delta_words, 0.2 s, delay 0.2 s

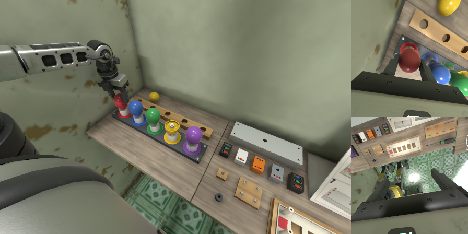R 379 105 -59, 0 100 0, 84 0 -55, 110. L -242 391 490, 2 100 7, 95 0 -30, 52. Base. Head 33 46. Camera 1316, 0 72 70, 100 0 0

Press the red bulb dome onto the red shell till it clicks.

R right 0 L up 1 tipnear 1 cw 1 open 14 B500500500 E500500
